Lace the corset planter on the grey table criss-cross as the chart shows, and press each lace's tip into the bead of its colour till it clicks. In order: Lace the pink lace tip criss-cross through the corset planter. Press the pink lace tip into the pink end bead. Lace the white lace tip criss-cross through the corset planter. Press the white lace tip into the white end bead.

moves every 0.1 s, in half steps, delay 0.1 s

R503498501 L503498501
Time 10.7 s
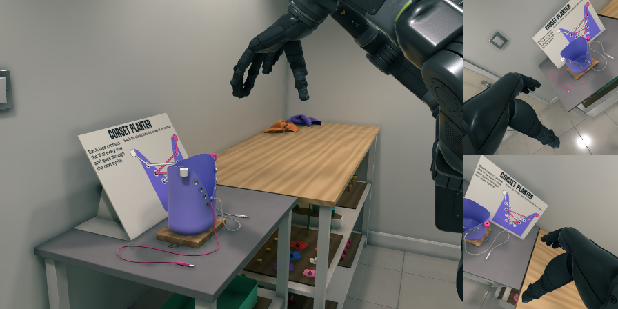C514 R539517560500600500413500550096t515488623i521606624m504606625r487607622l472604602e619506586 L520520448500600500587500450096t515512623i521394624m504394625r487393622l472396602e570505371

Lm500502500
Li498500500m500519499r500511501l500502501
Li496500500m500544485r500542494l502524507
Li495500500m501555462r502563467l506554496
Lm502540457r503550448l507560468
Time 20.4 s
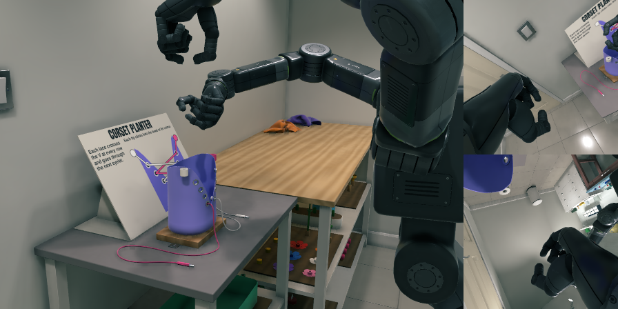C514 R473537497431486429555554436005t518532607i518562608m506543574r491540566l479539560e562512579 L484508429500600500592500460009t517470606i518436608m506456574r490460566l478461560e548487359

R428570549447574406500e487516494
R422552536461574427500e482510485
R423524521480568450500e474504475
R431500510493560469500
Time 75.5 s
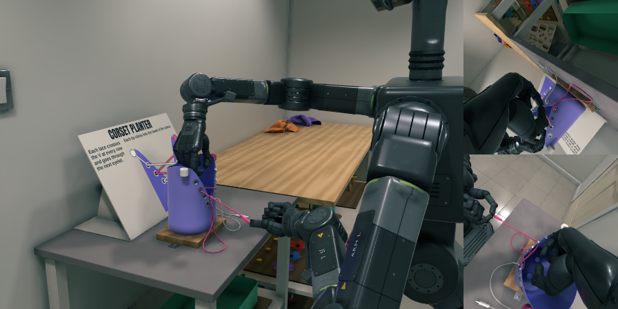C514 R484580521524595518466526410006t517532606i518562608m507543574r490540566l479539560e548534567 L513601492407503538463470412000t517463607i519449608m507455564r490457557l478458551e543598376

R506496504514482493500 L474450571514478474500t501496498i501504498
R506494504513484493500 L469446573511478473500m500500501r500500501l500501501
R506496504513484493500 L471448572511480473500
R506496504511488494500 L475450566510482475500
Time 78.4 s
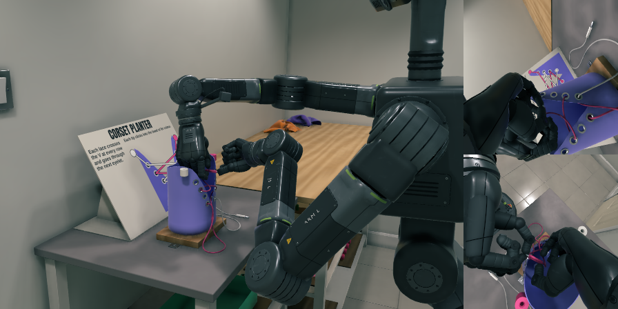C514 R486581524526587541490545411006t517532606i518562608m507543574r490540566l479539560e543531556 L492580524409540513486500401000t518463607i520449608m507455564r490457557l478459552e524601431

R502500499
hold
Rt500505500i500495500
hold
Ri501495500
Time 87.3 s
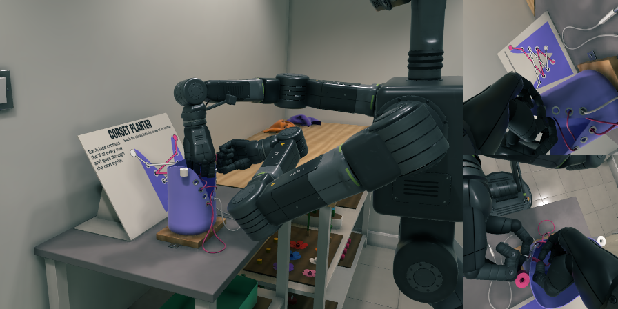C514 R486584530501588547524546415000t517536606i519553608m507544568r490541560l478540554e544531560 L491582533412531463536491407000t518463606i519448607m506456571r490460562l479461557e515581458

Lm500500497r500500497l500500498
Lm500500497r500499497l500500498
hold
Lm500500497r500499498l500499498
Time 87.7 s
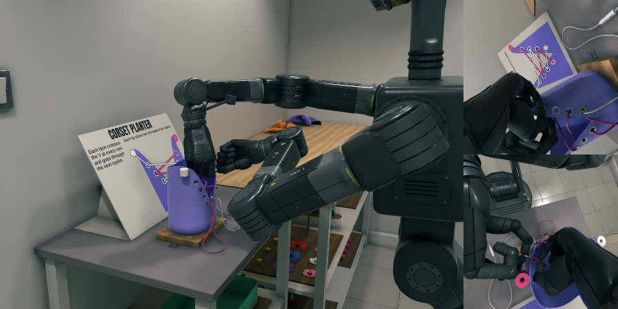C514 R486584530501588548524546415000t517536606i519553608m507544568r490541560l478540554e544531560 L491582533412531463536491407000t518463606i519448607m506456567r490460559l479460554e515581458

hold
hold
L501498496m500499498r500499499l500499499
hold
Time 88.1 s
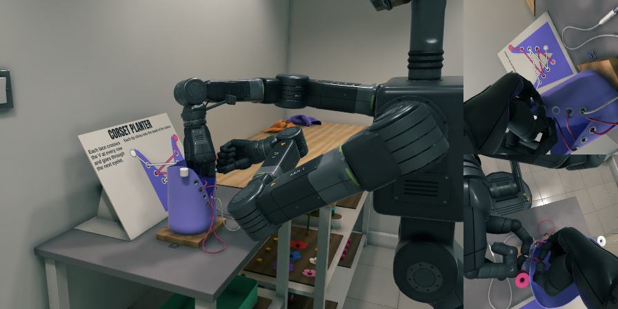C514 R486584530501588548524546415000t517536606i519553608m507544568r490541560l478540554e544531560 L491582533412531463536491407000t518463606i519448607m506456564r490459557l478459552e515581458

hold
Lr499499499
hold
Rt500501500i500499499
Rt500499500i500499500
Ri500501500
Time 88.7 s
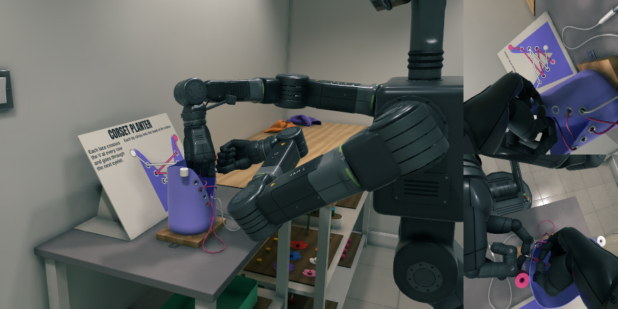C514 R485584530501588548524546415000t517536606i519553608m507544568r490541560l478540554e544531560 L491582532412531463536491407000t518463606i519448607m506455563r489458556l478459551e515581458

Rt500498500i500502500
Rt500497500i500503500
Rt500496500i500503500
Rt500498500i500504500
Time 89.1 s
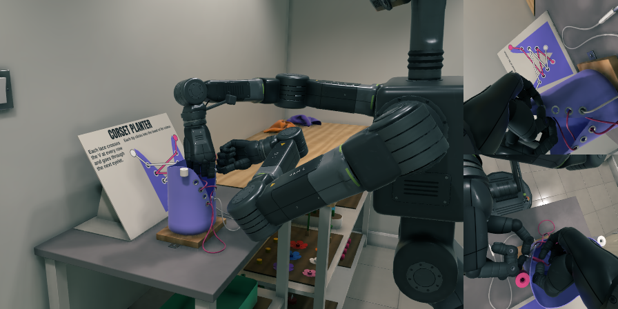C514 R486584530501588548524546415001t517534606i519556608m507544568r490541560l478540554e544531560 L491582532412531463536491407000t518463606i519448607m506455563r489458556l478459551e515581458

Ri499505500m500500502r500500502l500500502
Rt500501501m500500504l500499503
Rm499500505r500500503
R499492498t500499501i499502500m499500504l501499503 L504496501
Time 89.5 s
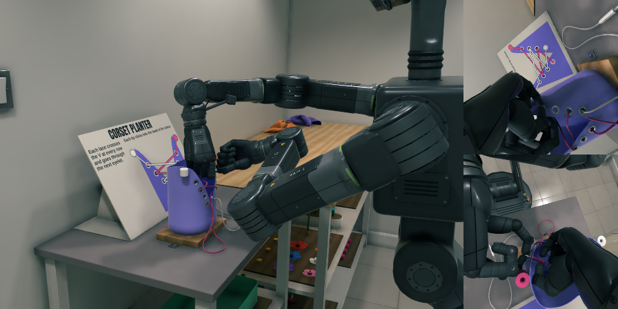C514 R486584530501588548524546415004t517533606i519561608m507543570r490541562l478540556e544531560 L491582532412531463536491407000t518463606i519448607m506455563r489458556l478459551e515581458

R494482496t500499500r500500502 L511498502e496490508
R491470493497502497500r500500502 L521498505e495482515
R493460492490508491500m500500501 L532500508e497478520
R495452491486514486500r500499501 L545500512501502497500e500476523
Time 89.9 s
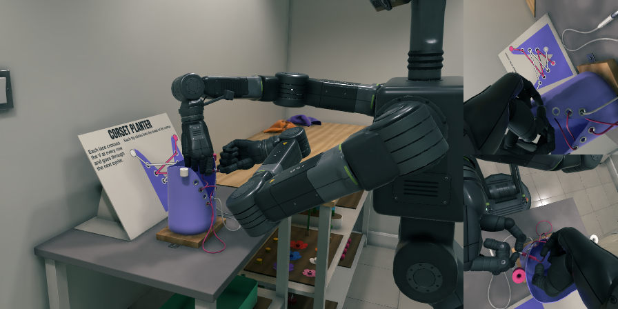C514 R484580530503589546524544413005t517532606i518563608m506543573r490541565l479539559e544529558 L493583533412531463536492407000t518463606i519448607m506455563r489458556l478459551e515579459

R497446491481518481500r500499501 L555498512502506495500e500476523
R504446492479520478500 L553492505505512490500e491478510
R516454497476522475500 L542486493508520482500e476480487
R539476503479522476500 L531482487511524477500e466478472
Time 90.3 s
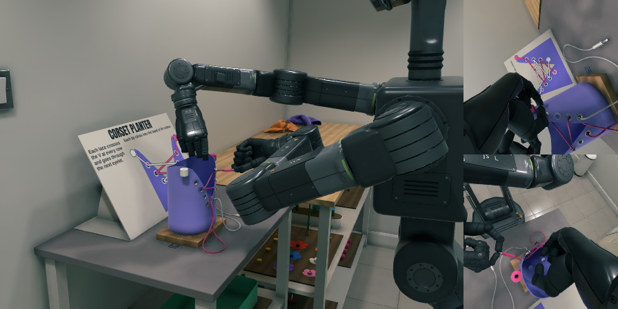C514 R485570528520593532517529406006t517532606i518563608m506543574r490540566l479539559e541527551 L503582536412536469530492405000t518463606i519448607m506455563r489458556l478459551e514575463

R568502512480520480500 L526480484511526477500e468484465
R583520519483516483500 L525482487510524480500e477496466
R583524519486514484500 L524484489508520482500
R567526514489512487500 L520488491507516485500
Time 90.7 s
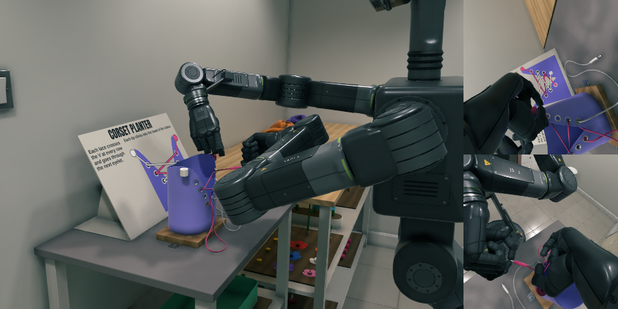C514 R498570530536592516508514401006t517532606i518563608m506543574r490540566l479539559e547532564 L508580534415551488512496401000t518463606i519448607m506455563r489458556l478459551e508572456

R548528508493508492500 L515490488505514490500
R527528503494504496500 L509492490504510492500
R513524500 L506492494504506494500
R504514499 L505496496502504495500
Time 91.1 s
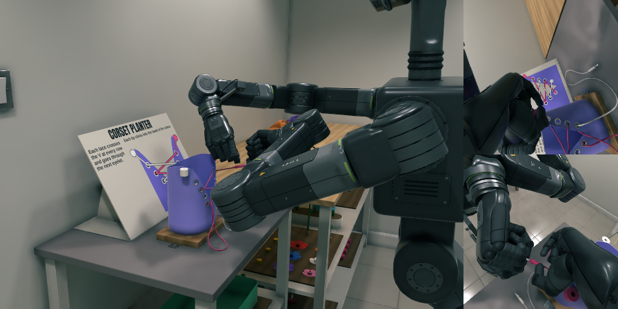C514 R507576532542590509504508400006t517532606i518563608m506543574r490540566l479539559e554538575 L511578533418557497503499400000t518463606i519448607m506455563r489458556l478459551e507573452

R501506497
hold
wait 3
R501502497
R501506497500498500500
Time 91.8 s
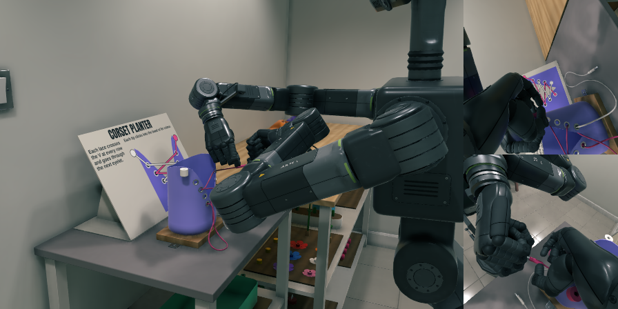C514 R507578532542590509504508400006t517532606i518563608m506543574r490540566l479539559e554540575 L512578533419559498502500400000t518463606i519448607m506455563r489458556l478459551e506574451

R502512495500494500500
R502512495501492502500
R501510496
R501508497501496502500
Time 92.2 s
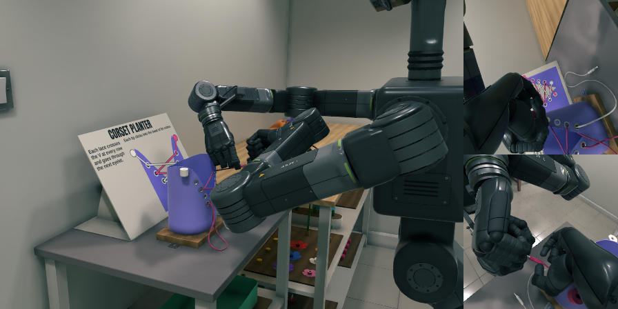C514 R507580531541590510507508401006t517532606i518563608m506543574r490540566l479539559e554541574 L512578533419559498502500400000t518463606i519448607m506455563r489458556l478459551e506574451

R501504497
hold
hold
Rt501505500i501495500
Lt501494497i502508495r500499500
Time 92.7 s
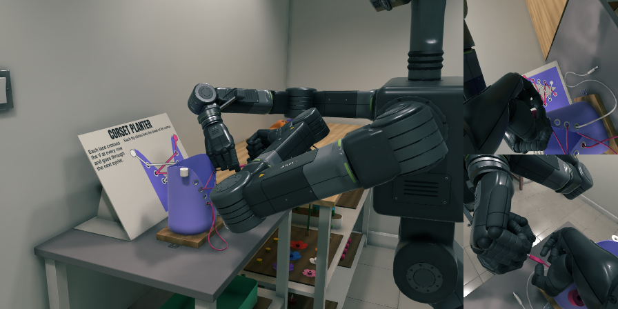C514 R507581531540591511509508401006t517532606i518563608m506543574r490540566l479539559e554542574 L512578533419559498502500400000t518463606i519448607m506455563r489458556l478459551e506574451

Rt500504500i500495500
Ri500495500
Rt500496500i501495500
Ri501494500
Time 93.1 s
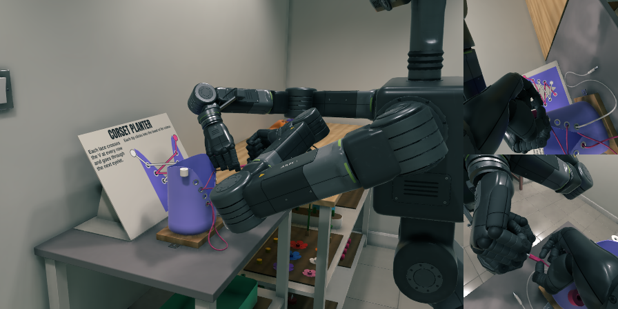C514 R507581531540591511509509401000t518537607i518557608m506543574r490540566l479539559e554541574 L512578533419559498502500400000t518463606i519448607m506455563r490457556l478459551e506574451

Rt500499499i500499499
Rt500504498i500498497m500500498r500500498l500501499
Rt500505498i500497497m500500497r500500497l500500497
Rm500500497
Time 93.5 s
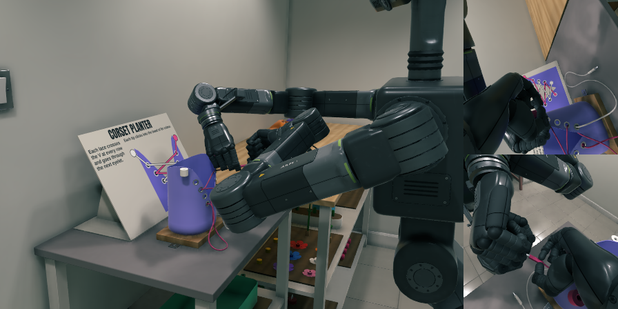C514 R507581531540591511509509401000t518535606i519554608m506543574r490540565l479539559e554541574 L512578533419559498502500400000t518463606i519448607m506455563r490457556l478459551e506574451

Rt500504499m500500497r500500497l501500497
Rm500500497r500500497
Ri501496499m500500497l501501498
Ri501496498m500500497r500500497l500500498
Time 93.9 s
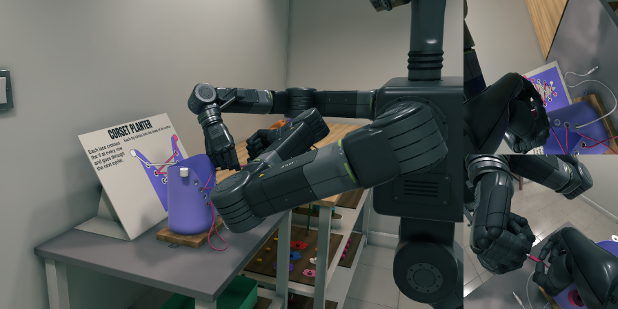C514 R507581531540591511509509401000t518536606i519553607m506543569r491540561l479539555e554541574 L512578533419559498502500400000t518463606i519448607m506455563r490457556l478459551e506574451

Rt501504498i501495498m500500497l500500498
Rm500500497r499501497l500500498 Lt500495498i501505496
Lt500498499i500502499
Rt500505498m500501498l500501499 Lt500501500i500499500
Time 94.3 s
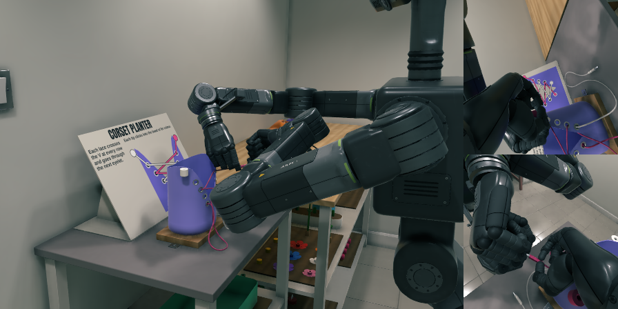C514 R507581531540591511509509401000t518536606i519553608m506544566r490540558l479540553e554541574 L512578533419559498502500400000t518463606i519448607m506455563r490457556l478459551e506574451

Lt500502500
Rm500501498r500501499l500501499 Lt500502500i500498500
Lt500503500i500497500
Lt500505500i499493500m500500502r500501501l500501501
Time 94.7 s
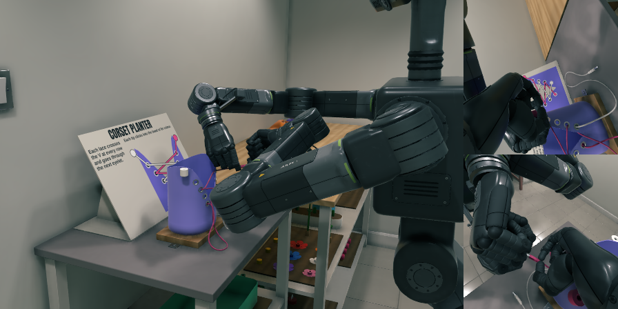C514 R507581531540591511509509401000t517537606i519553608m506545563r490541557l478541552e554541574 L512578533419559498502500400000t518465606i519447607m506455563r490457556l478459551e506574451

Rt501503499i501496498r500502499l500501500 Li499492500m500501506r500500503l500501504
Rt500502499i500498498m500500502r500501500l500500501 Lt500501500m500502507r500502506l500501503
Rm500500503r500500502 Lm500501507r500501503l501502503
Rm500499503r500499503l501499502 L504496499t500499501m500500506r500502507l501501505
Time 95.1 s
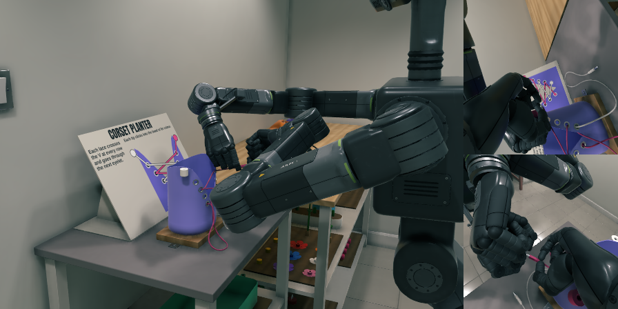C514 R507581531540591511509509401000t517537606i519553608m506545563r490543556l478542551e554542574 L512578533419559498502500400007t518469606i518438607m506457568r490458560l478460554e506574451

Rt501501499m500499503 L512492498r500501505
L520484495r500501503
L517476475497502492500r500500501
L506472451494504483500
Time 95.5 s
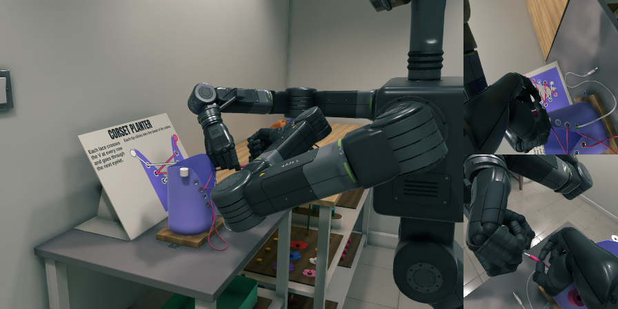C514 R507581531540591511509509401000t518537606i519553608m506544567r490542559l479540553e554542574 L513577532419559498502500400007t518469607i518437607m506457574r490460566l478461559e507573452

L484474425491506474500e469484443
L468476410489508468500e448456413
L458474407487506464500e447448398
L456474414487506464500e464466405
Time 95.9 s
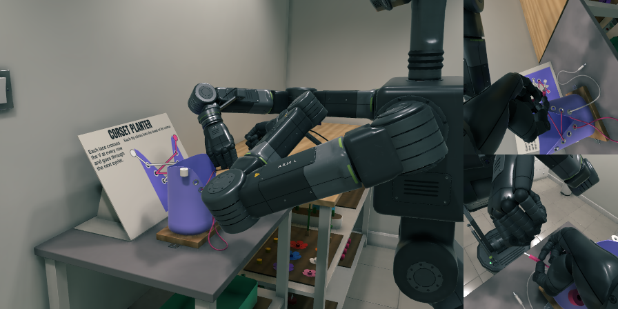C514 R507581531540591511509508401000t518536606i519553608m506543567r490542559l479540553e554541574 L512573519429571498497494400007t518468607i518437607m506457574r490460566l478461559e501570442

R507500502499498503500 L454472431487506464500
R513502506498494507500 L450470450487508464500
R522506513497488514500 L448466474487508464500
R528510520497484520500e534500537 L449464493487508464500e485460488
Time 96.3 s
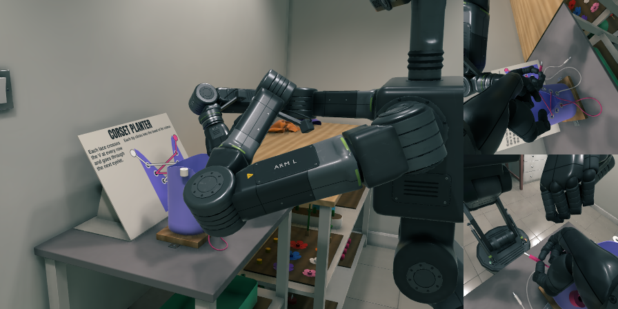C514 R507582532538592511510508401000t518536606i519553608m506544567r490542559l479540553e555542575 L503568505449586494489487401007t518468607i518437607m506457574r490460566l478461559e496564426

R537514527496480525500 L449462506487508464500e484446502
R543514531495478527500 L445460511487506464500e486446515
R554520534493476528500 L446460515487508464500e490450527
R566520536495478527500 L446462515488508466500e491442529
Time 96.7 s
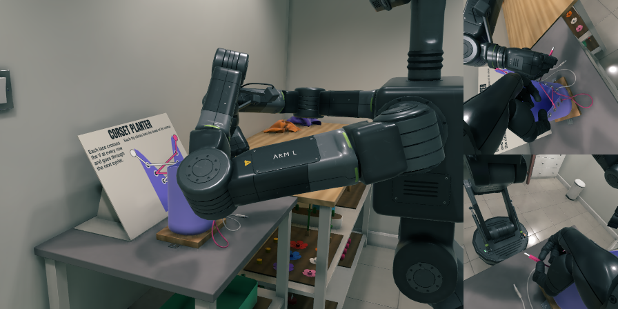C514 R513585537521597513522508403000t518536606i519553608m506544567r490542559l479540553e564543584 L492561504472595488480482404007t518468607i518437607m506457574r490460566l478461559e493555426

R583518536496484518500 L446462515488506466500e495440534
R594514537497490510500 L448464514489506468500e498438541
R599514535 L453468512489506470500e503440544
R601514534500500500500 L457472511491506474500e507444549
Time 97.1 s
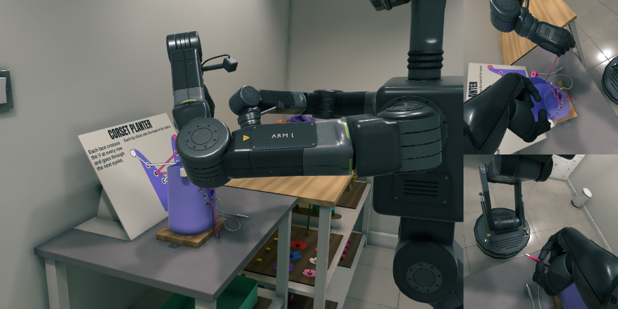C514 R528589544505599511533509406000t518536606i519553608m506544567r490542559l479540553e581545596 L482554508495598481470480407007t518468607i518437607m506457574r490460566l478461559e492543433

R601512532 L465476508493504479500e510450545
R601512532 L472482506494504483500e512456538
R598512531 L481486500496502489500e508466529
R593512528 L489490500498502494500e507478519
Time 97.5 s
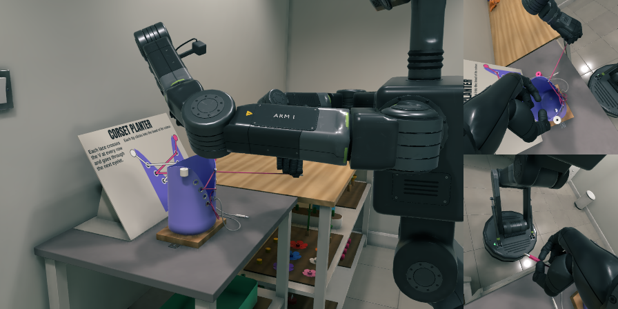C514 R548592552505599512533509406000t518536606i519553608m506544567r490542559l479540553e602545603 L475549510511596475463480409007t518468607i518437607m506457574r490460566l478461559e493532442

R585510525 L495494498499500498500e503486508
R576508524
R566508519
R555506517
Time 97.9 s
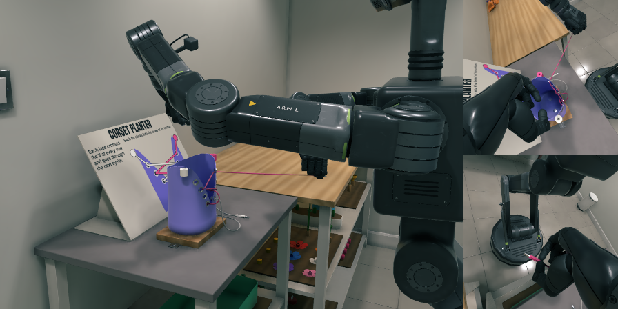C514 R566595557505599511533509406000t518536606i519553608m506544567r490542559l479540553e622543604 L473548510513596474462480409007t518468607i518437607m506457574r490460566l478461559e494529444

R545504514
R536502511
R525502506
R516500503 L501498497
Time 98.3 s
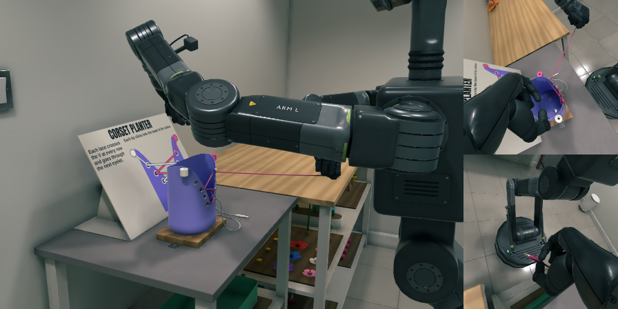C514 R576596561505599511533509406000t518536606i519553608m506544567r490542559l479540553e633541603 L473548510513596474462480409007t518468607i518437607m506457574r490460566l478461559e494529444

R509500501
hold
hold
hold
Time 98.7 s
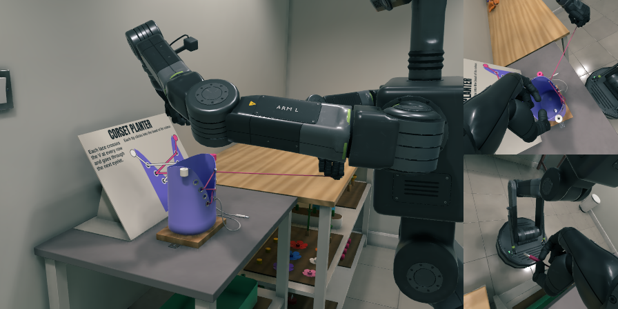C514 R578597562505599511533509406000t518536606i519553608m506544567r490542559l479540553e635540603 L473548510513596474462480409007t518468607i518437607m506457574r490460566l478461559e494529444

R494494496499500504500
R485488493497500510500
R471480489496502518500
R459474487494502525500
R448468485491502533500
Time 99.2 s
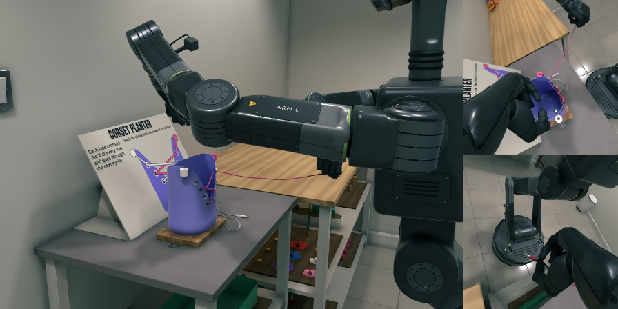C514 R574595561499600510532509406000t518536606i519553608m506544567r490542559l479540553e635540603 L473548510513596474462480409007t518468607i518437607m506457574r490460566l478461559e494529444

R440464481489502536500
R438464480490502538500t500502500i501497499
R438464480490502538500
R438464482488502538500t500503499i501496498m500501499
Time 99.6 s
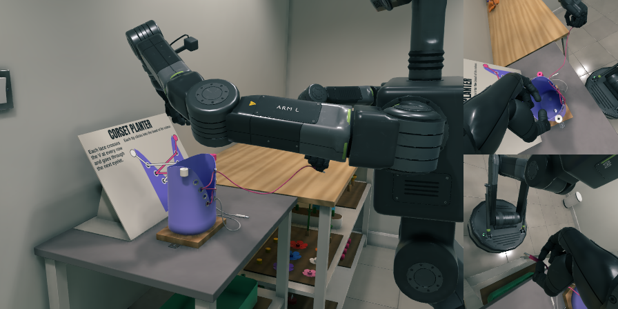C514 R562589557476597503528510404000t518536606i519553608m506544567r490542559l479540553e635539603 L473548510513596474462480409007t518468607i518437607m506457574r490460566l478461559e494529444

R438464480488502538500r500500499
R436466480490502538500t500504498m500501498r500501499l500501499
R433466479490502538500r500501498
R431466478490502538500
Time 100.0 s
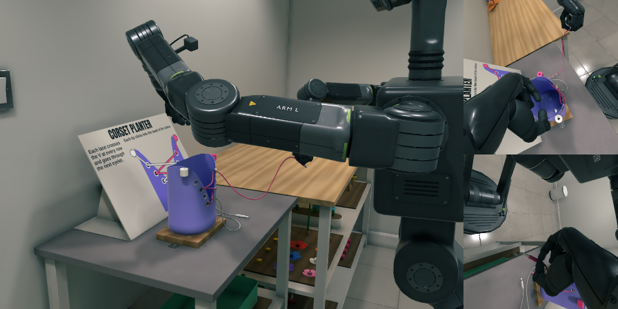C514 R548581553451587496524509403000t518536606i520553608m506545566r490542558l479541553e634539603 L473548510513596474462480409007t518468607i518437607m506457574r490460566l478461559e494529444

R429464479488502538500i500495497m500500499l500500499
R426464478489502540500m500500498r499501499e478504504
R424464478491502539500t501505498i501495497
R422464477491504539500
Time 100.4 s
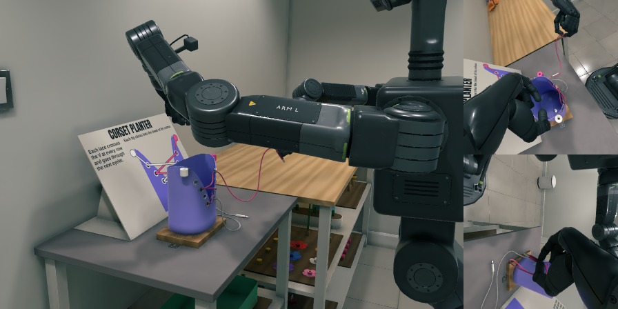C514 R532574549430571491520507402000t518536606i519553608m506545564r490543557l478541552e629541604 L473548510513596474462480409007t518468607i518437607m506457574r490460566l478461559e494529444

R421466475488504538500
R418464474488502538500
R418464474490502538500
R421466475490502538500
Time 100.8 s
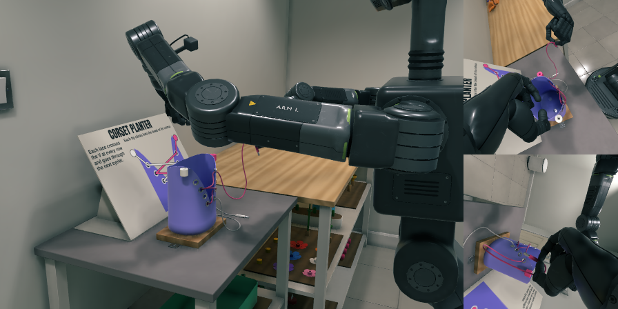C514 R515566545414550488517505402000t518536606i519553608m506545563r489543557l478541552e620544604 L473548510513596474462480409007t518468607i518437607m506457574r490460566l478461559e494529444

R426470478491502535500
R431480480493502528500e445532490
R434490483494502519500e445526490
R444500486498502511500
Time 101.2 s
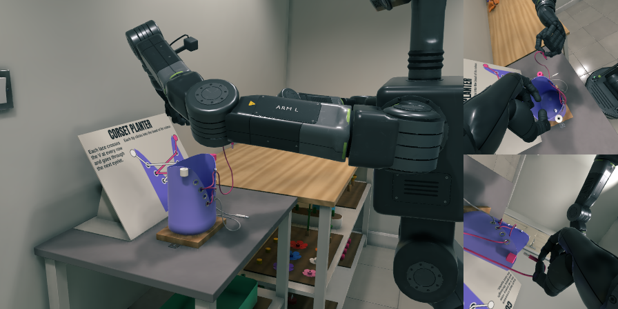C514 R499560541405528487515502401000t518536606i519553608m506545563r489543557l478541552e609551603 L473548510513596474462480409007t518468607i518437607m506457574r490460566l478461559e494529444

R455506488t501504498r500500499
R469504492501500502500i500496498m500500501r500499500
R483504495t500502499i500497498m500500502r500499501l501500501
R492502496m500499503r500499502l501499502
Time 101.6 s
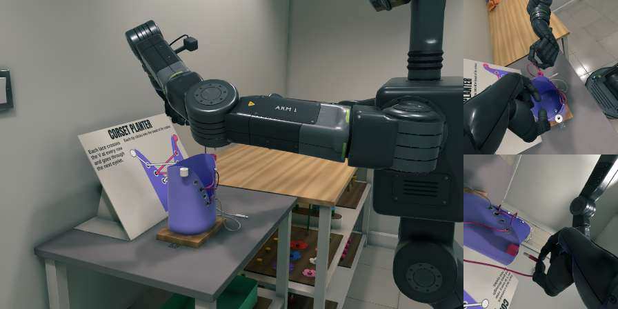C514 R489561539404523487514502401000t518536606i519553608m506545563r490543556l478541552e600555601 L473548510513596474462480409007t518468607i518437607m506457574r490460566l478461559e494529444

Rm500499503r500499503
Rl500499502
hold
hold
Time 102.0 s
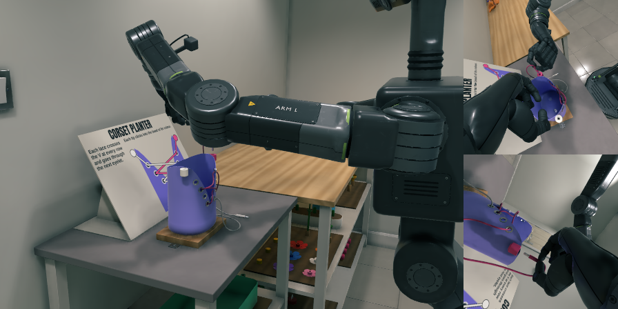C514 R487561538404523487514501401000t518536606i519553608m506544566r490541559l479540554e599555600 L473548510513596474462480409007t518468607i518437607m506457574r490460566l478461559e494529444

hold
hold
hold
hold
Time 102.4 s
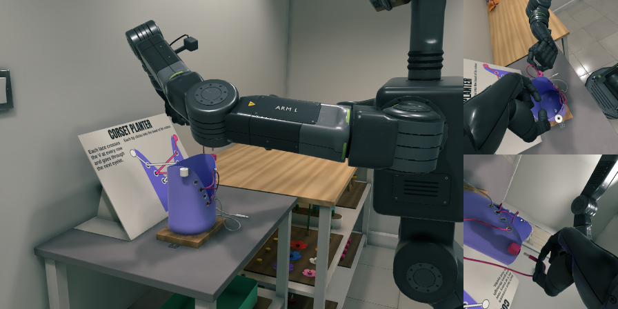C514 R487561538404523487514501401000t518536606i519553608m506544567r490541560l478540554e599555600 L473548510513596474462480409007t518468607i518437607m506457574r490460566l478461559e494529444

hold
R501502497502500499500
R501506497504500499500
R501510497504500499500
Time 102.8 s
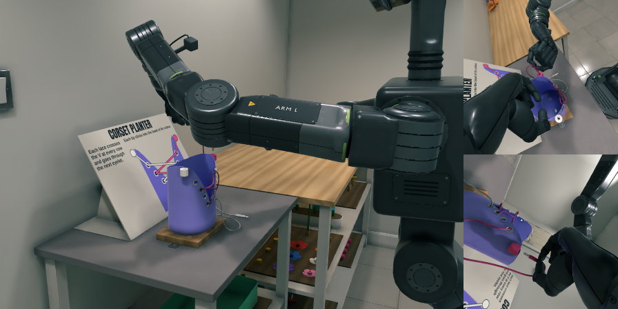C514 R487562538404523487514502401000t518536606i519553608m506544567r490541560l478540554e599555600 L473548510513596474462480409007t518468607i518437607m506457574r490460566l478461559e494529444

R501510496504500499500
R501510496
R501506497502500499500
hold
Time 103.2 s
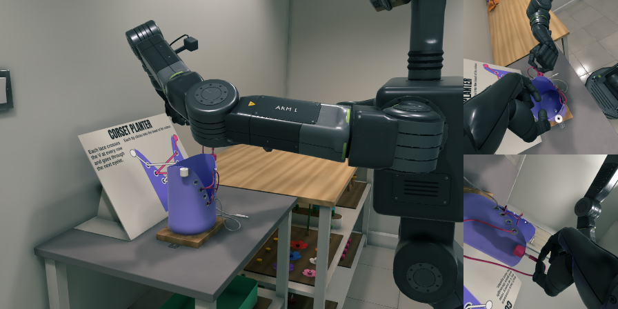C514 R487564538404524487514504401000t518536606i519553608m506544567r490541560l478540554e599555600 L473548510513596474462480409007t518468607i518437607m506457574r490460566l478461559e494529444

hold
hold
Rt501505498i501495497m500500502r500500501
Rt501508496i502492495m500501500r500500499
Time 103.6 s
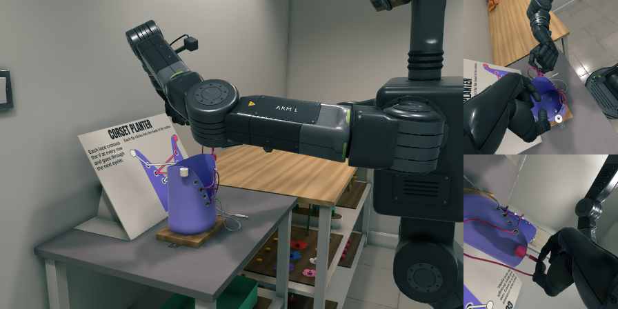C514 R487564538404524487514504401000t518536606i519553608m506544567r490541560l478540554e599556600 L473548510513596474462480409007t518468607i518437607m506457574r490460566l478461559e494529444

Rt501510495i502491494m500501498r500501498l501501498
Rt501511494i501489493m500500497r500501497
R501502497t501513493i501487491m500500497
R501506497t501509495i501490493r500501498l500501498
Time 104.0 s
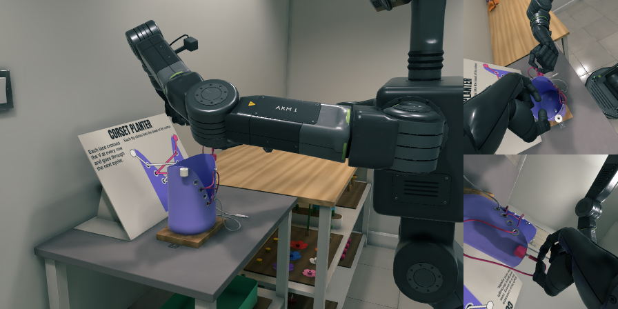C514 R487565538404524487514504401000t517537606i520553608m506544565r490542558l479541553e599556600 L473548510513596474462480409007t518468607i518437607m506457574r490460566l478461559e494529444

R501510497t502511494i502489492m500501498r500501498
R501514497t503513493i503487491
R501514497t503515491i503486489
R501516497t504517490i504484488
